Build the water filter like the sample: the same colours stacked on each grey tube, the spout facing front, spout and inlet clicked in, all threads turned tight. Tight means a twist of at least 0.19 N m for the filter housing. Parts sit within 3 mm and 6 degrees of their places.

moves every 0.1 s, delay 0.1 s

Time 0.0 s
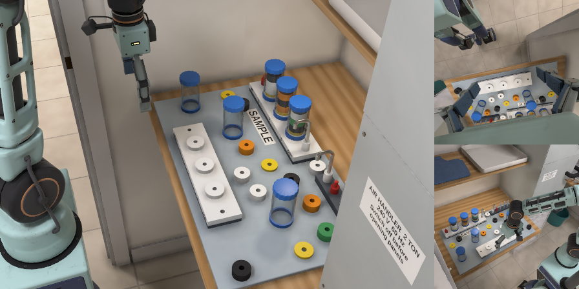C543 R454676486500600500465500594138e425569412

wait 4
Re505500498
hold
hold
hold
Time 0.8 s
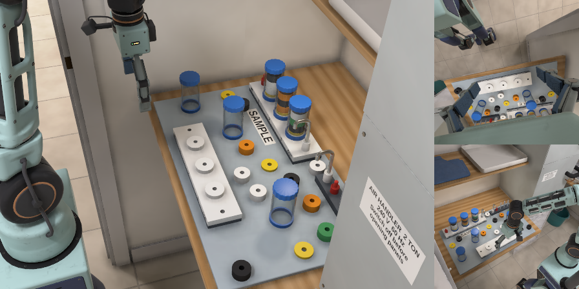C543 R454676486500600500465500594138e426569412

hold
hold
B500501498
B499505491
B499512481
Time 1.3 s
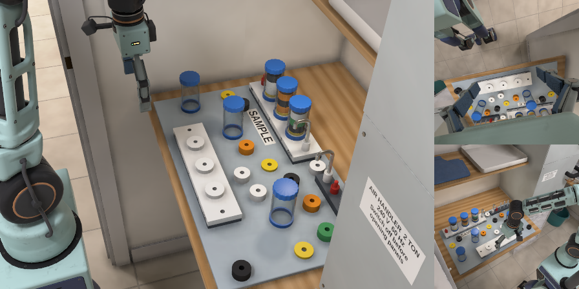C543 R454676486500600500465500594138e426569412

B498519470
B497525459
B497529451
B497532446
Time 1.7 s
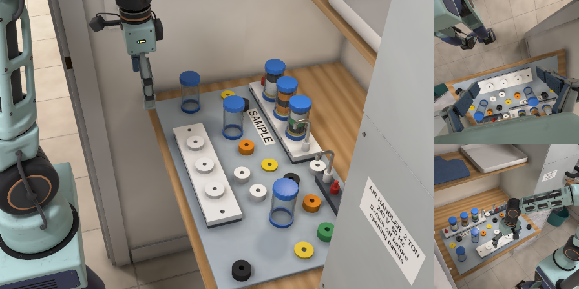C543 R458676489500600500473500596138e424569417

B497534443
B497534444
B497532446
B498529451
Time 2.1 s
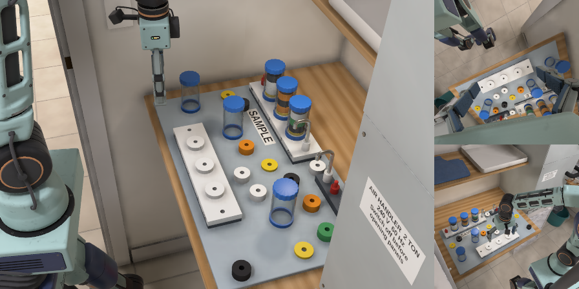C543 R467676493500600500490500599138e422569428

B498525458
B498519467
B498513477
B499506490
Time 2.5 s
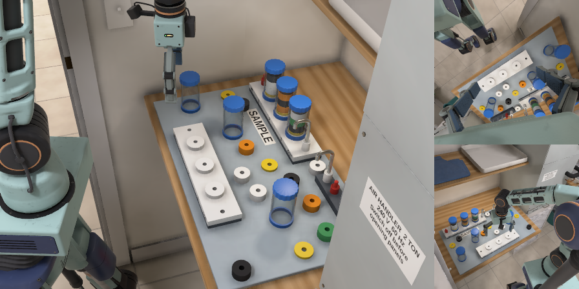C543 R475676496500600500503500600138e421569437

hold
hold
hold
hold
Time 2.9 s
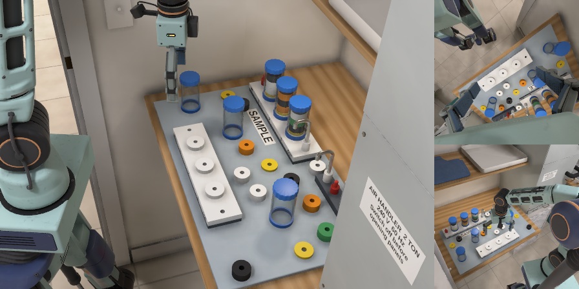C543 R476676495500600500505500600138e421569438

R506502498500500500460
R515504494500500499460
R528508488500500498460
R539511484500500497460
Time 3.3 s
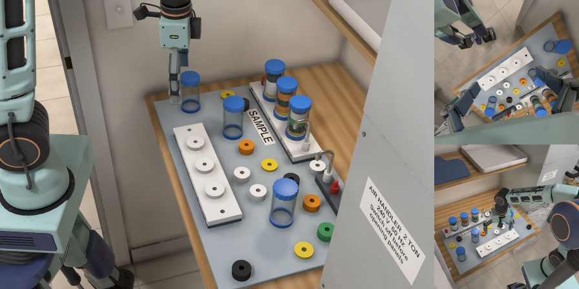C543 R479677494500600500505500600133e423569438

R546513481500500496460
R549514480500500495460
R549514480499500494460
R549513480499500493460
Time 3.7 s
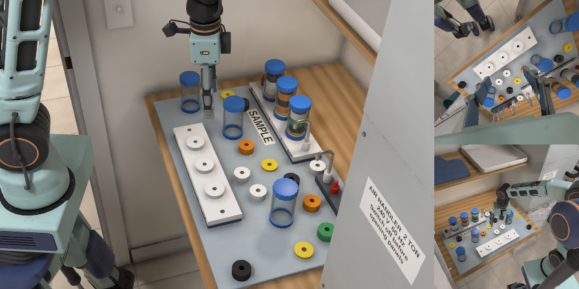C543 R497682487505600500505500600079e433571438

R549513480500500494462
R550513479500500494500
R550514480500500494500
R550514480499500494500
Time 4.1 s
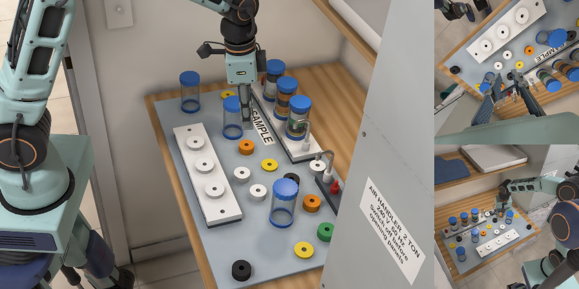C543 R519688478513599499505500600026e445576438

R549514480499500494500
R550514480500500493500
R549514480500500493500
R549514480500500494500
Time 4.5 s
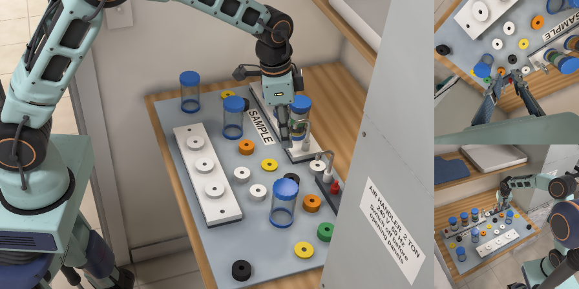C543 R541695470521598499505500600026e457582437

R549515481500500494500
R549516481500500493500
R546517484500500494500
R540519487499500495500
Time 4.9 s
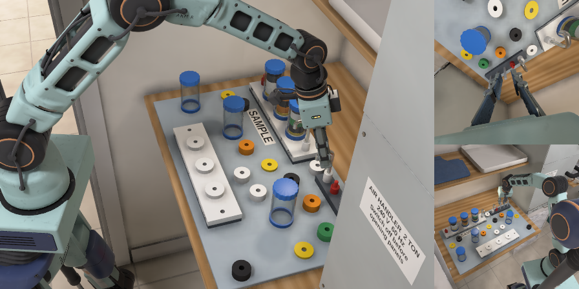C543 R562701461529596499505500600026e470592436

R527519492499500496500
R513516497500500497500
R503508500
hold
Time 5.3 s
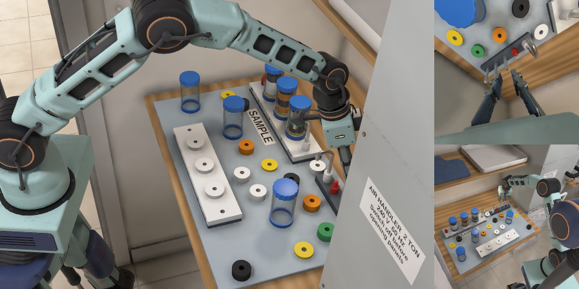C543 R574710457533594498505500600026e478600435

hold
hold
R499508501e503504497
R499517502e506507499
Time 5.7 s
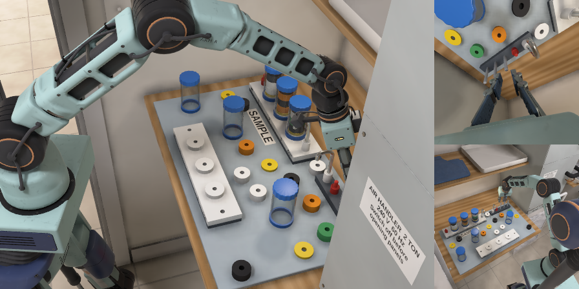C543 R574710457534594498505500600026e478600436

R500521502
R500519501
R500513500
R499506500
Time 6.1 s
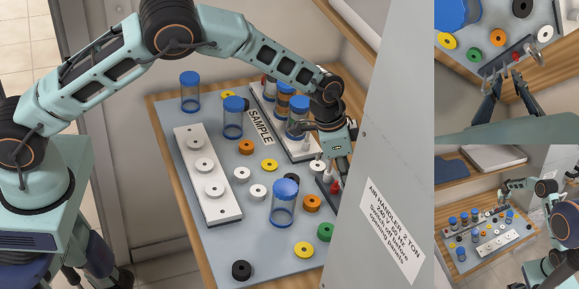C543 R574718458534594498505500600026e481604436

hold
R500500500
R500500500500500500481
hold
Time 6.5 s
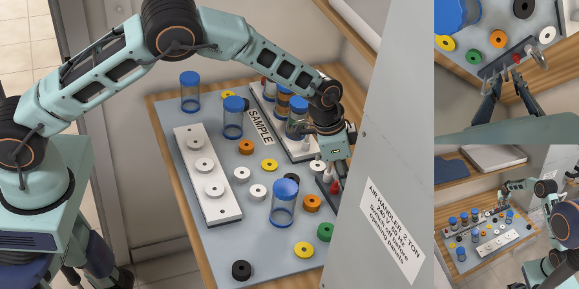C543 R574719458534594498505500600026e481604436

hold
hold
hold
hold
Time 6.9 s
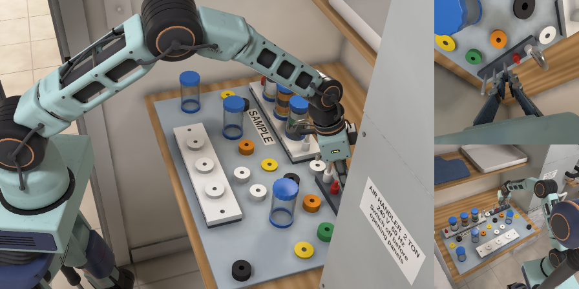C543 R574719458534594498505500600009e481604436

R500499500500500500497
R501493500
R501486500
R498476500
R493471502
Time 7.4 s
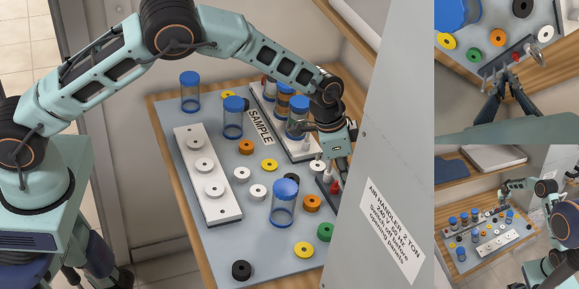C543 R574716458534594498505500600009e480603436

R479472509
R464479516
R456486521
R454490522
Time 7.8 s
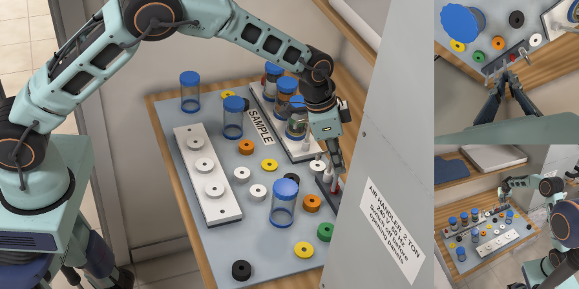C543 R565705462534594498505500600009e471593437

R454494523
R453496524
R454497525
R455498526
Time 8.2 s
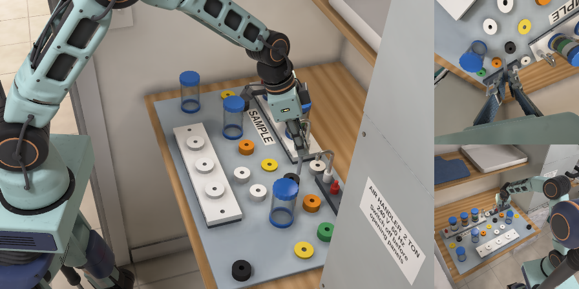C543 R545702472534594498505500600009e458583442

R455499526
R454500526
R455500526
R455500527
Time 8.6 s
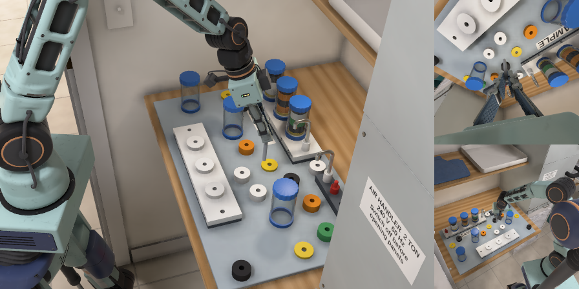C543 R525701483534594498505500600009e446577447

R455501527
R456501526
R455502526
R455503526
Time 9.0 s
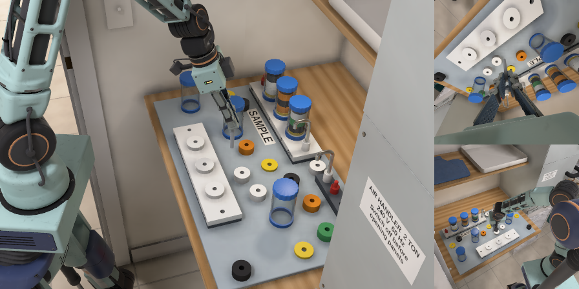C543 R505701494534594498505501600009e436574451

R458506525
R463510522
R475513515
R489514507e505504507
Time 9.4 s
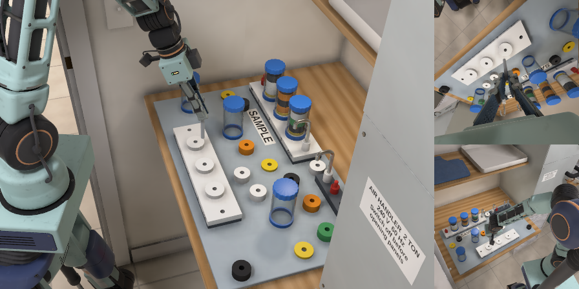C543 R487704504534594498505501600009e430574455

R497509501e506503503
hold
hold
hold
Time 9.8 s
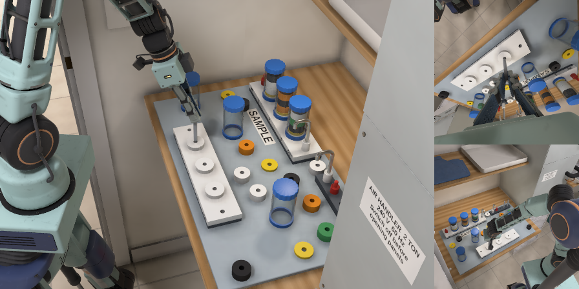C543 R484708506534594498505501600009e432575457

R500506501
R499512501501500500500
R499514501
R500512500
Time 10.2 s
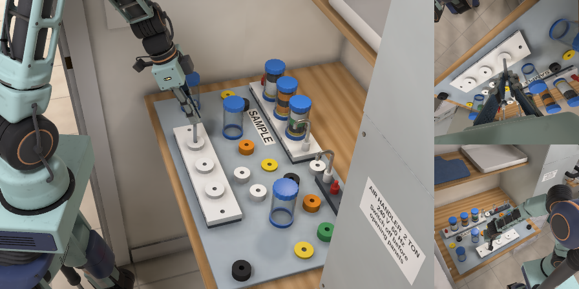C543 R484710506534594498505500600009e433576459

R500507501
R500503500
hold
hold
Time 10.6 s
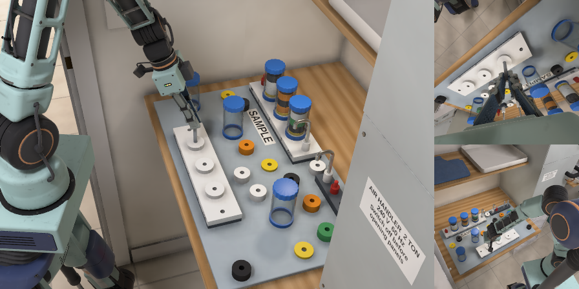C543 R484713506534594499505500600009e434577461

R500500500500500500513
hold
hold
hold
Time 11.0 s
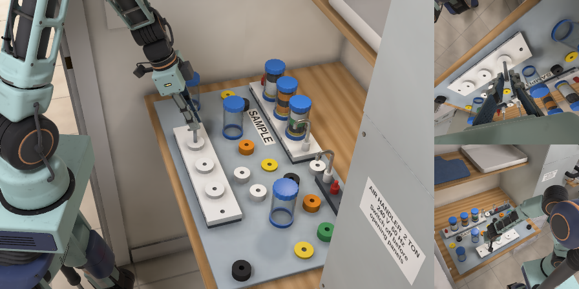C543 R484713506534594499505500600021e434577461

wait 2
R501496500500500500504
R503488499
R513483496
R530482490
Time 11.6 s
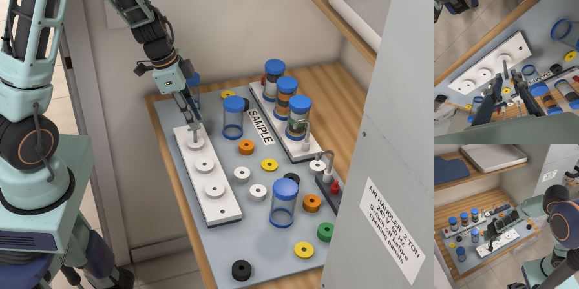C543 R484711506534594498505500600026e433576460

R543486483
R548491476
R548495471
R547497469
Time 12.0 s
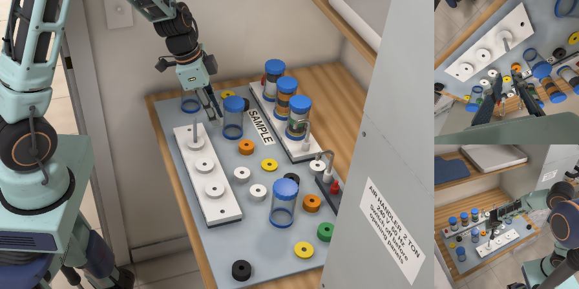C543 R501705499534594499505500600026e437576454

R547498467500500499500
R546499467
R545499468
R546498468
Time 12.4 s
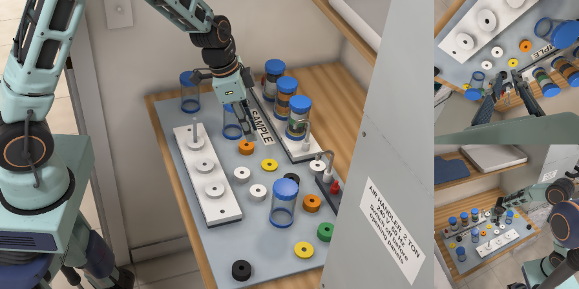C543 R521704486534594499505500600026e446578448

R547498467
R546499468
R546500469
R546500469
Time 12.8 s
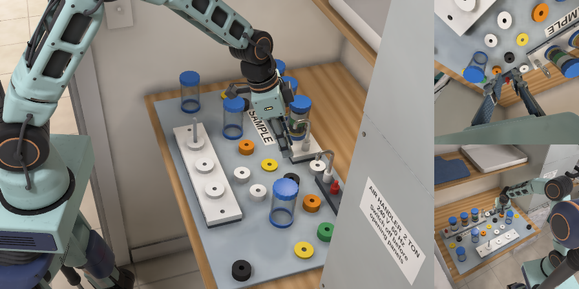C543 R542704472534594499505500600026e457583442

R546501468e527518480
R546501468
R546504469
R544508472
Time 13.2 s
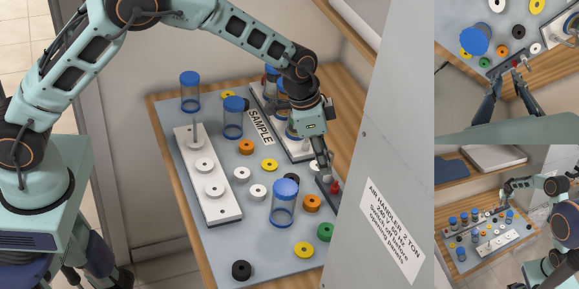C543 R562704458533594499505500600026e469591433

R535511478
R519514487
R507511495
R502505499
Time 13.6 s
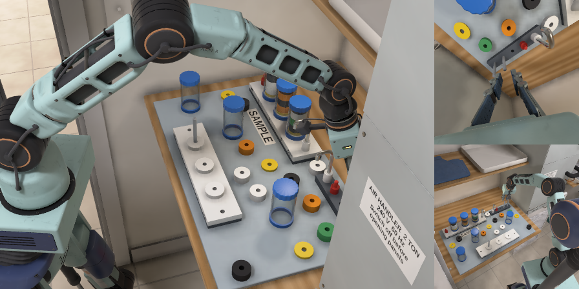C543 R577709449533594499505499600026e478601429

hold
hold
hold
R500508500
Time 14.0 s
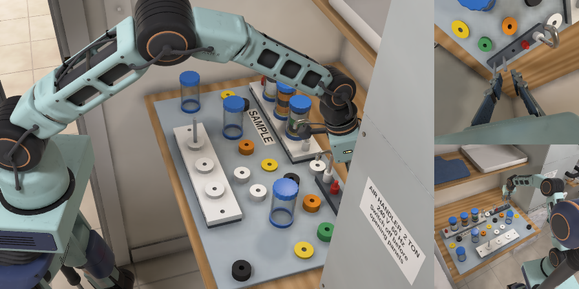C543 R577710449534594499505499600026e479601429

R500517500
R500522501
R500519501
R500512500
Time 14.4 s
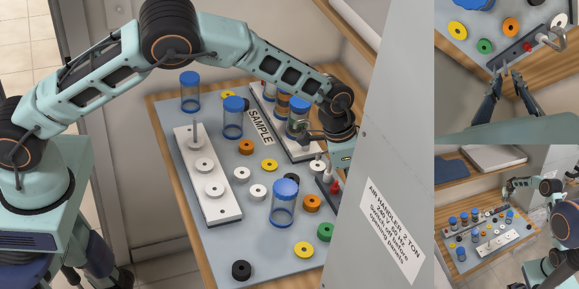C543 R577716449534594499505499600026e481604429

R500506500499500500500
hold
R500500501500500500500
R500500499
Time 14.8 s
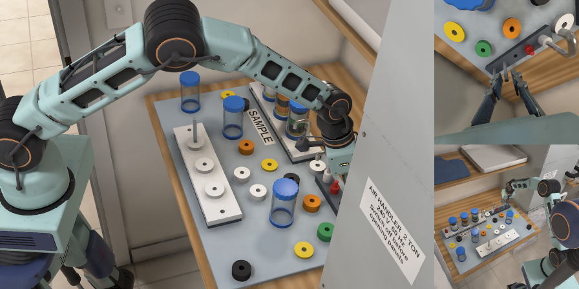C543 R577720449534594498505500600026e482605431

R500500499500500500481
hold
hold
hold
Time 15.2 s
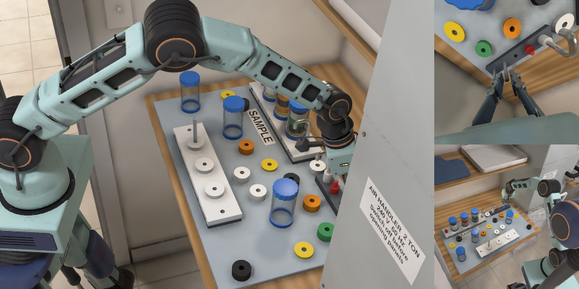C543 R577719449534594498505500600013e482605430

hold
hold
R500496500
R500490500
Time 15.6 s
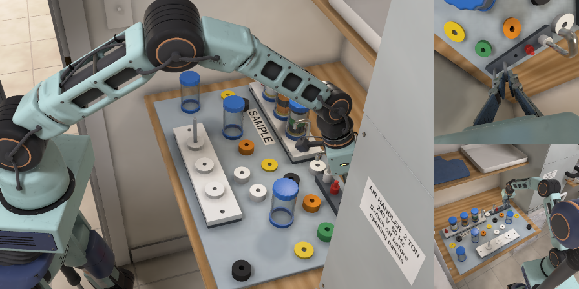C543 R577719449534594498505500600009e482605430

R499481501
R497472501
R486472506
R469480513
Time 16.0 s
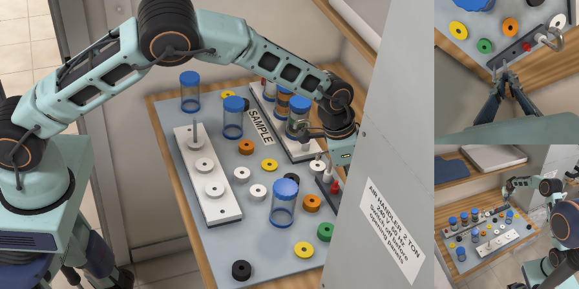C543 R577712449534594498505500600009e479602430

R457488520
R452492521
R452495521e471476508
R451497521e471478508
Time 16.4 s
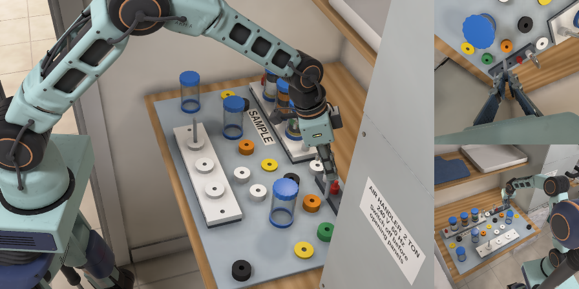C543 R560705456535594498505500600009e467589434

R450497522e470480511
R451497522e469482512
R451498521
R452498521
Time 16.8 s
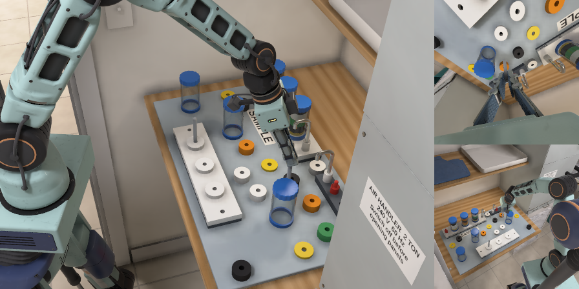C543 R538704465535594498505500600009e453580439

R451497522
R451498522
R450499522
R450500522
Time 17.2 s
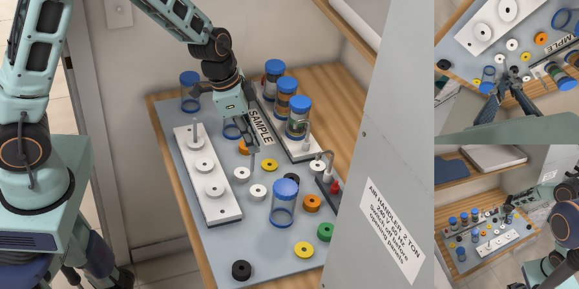C543 R517702474535594498505500600009e440574443

R452502521
R455506520501500501500
R466510515
R481514509
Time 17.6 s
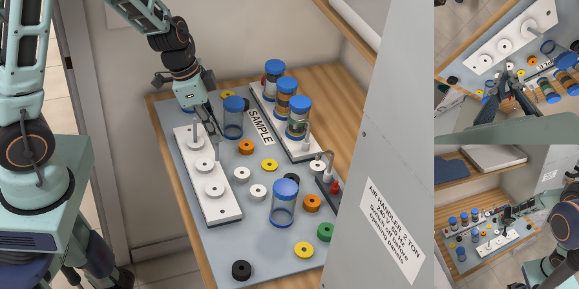C543 R496703483535594498505500600009e429571444

R492512504
R498506501
hold
R500500500
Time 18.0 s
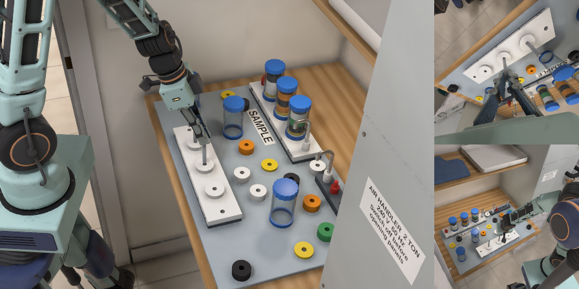C543 R490708485534594498505500600009e430572447

hold
R500503500
R501509500
R501513500
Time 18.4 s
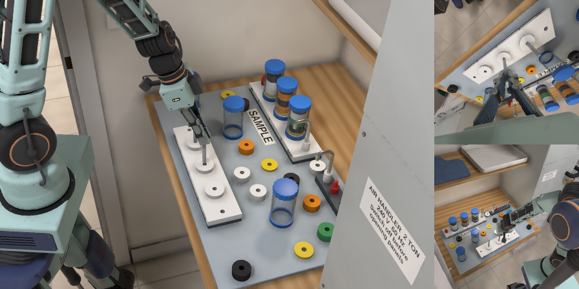C543 R490708485534594499505500600009e430572447

R500513500
R499510500
hold
hold
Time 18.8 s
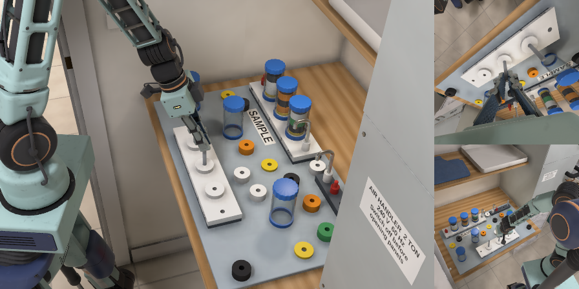C543 R490713485534594499505500600009e434574451

hold
R501500500500500500513
hold
hold
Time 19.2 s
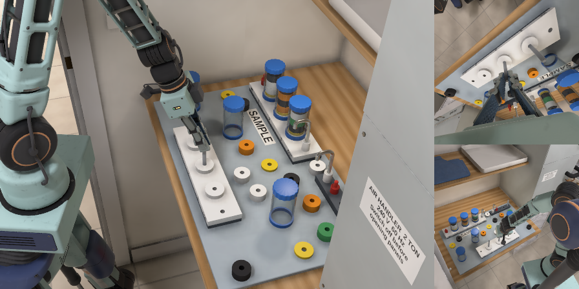C543 R490713485534594499505500600011e434574451

R500500500
R500500500500500500504
R500496500
R502489500
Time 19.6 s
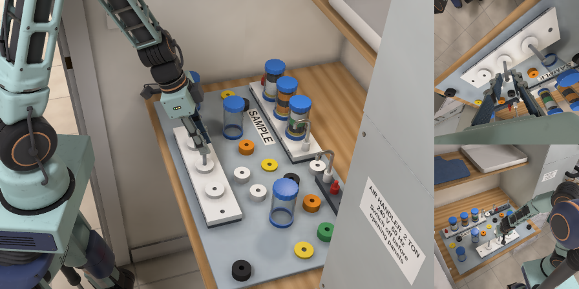C543 R490713485534594499505500600026e434574451

R512483497500499500500
R527482493500498500500
R540486487500498500500
R546492481500498500500
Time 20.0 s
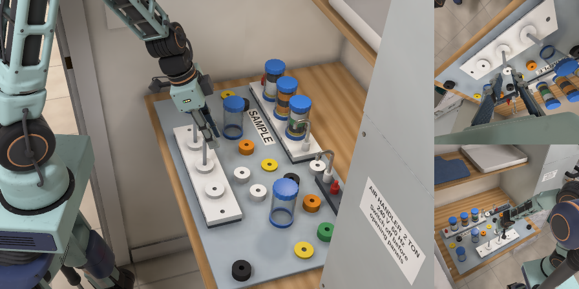C543 R499706483534594499503500600026e433573447

R547496476500498500500
R546497474499498500500
R546498473499498500500
R546499473500498499500
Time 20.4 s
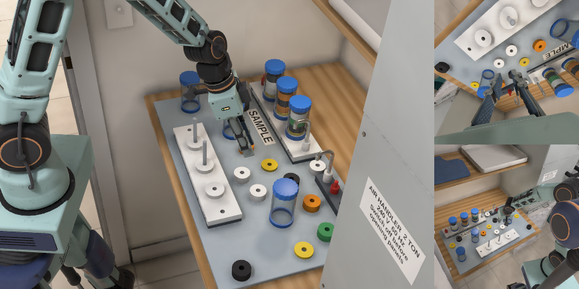C543 R519705473533594500500500600026e442575442

R546499473500497499500
R546499473
R546499474500498499500e527514480
R545499475500498499500
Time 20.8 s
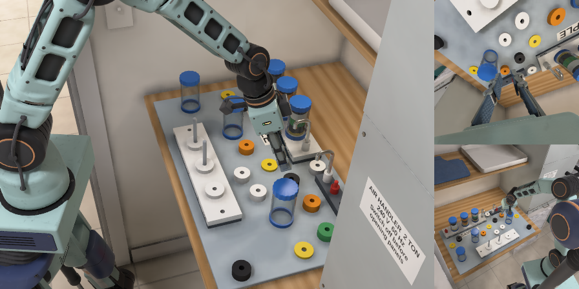C543 R539704462533594501497500600026e453580436

R545499474500498499500
R546500474500498499500
R546501474500498499500
R546501473500498499500
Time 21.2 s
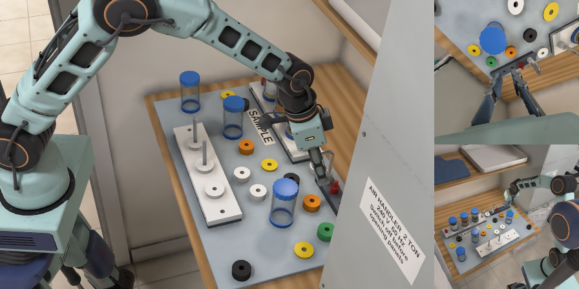C543 R559704451534594502494500600026e465587427

R543504475500498499500
R541507476500498499500
R530511483
R517514491500499499500
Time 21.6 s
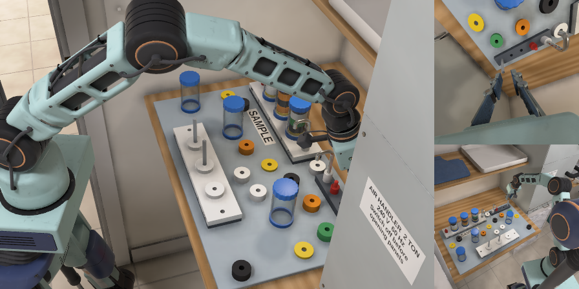C543 R578706440533594503491500600026e476599420

R506511498
hold
hold
hold
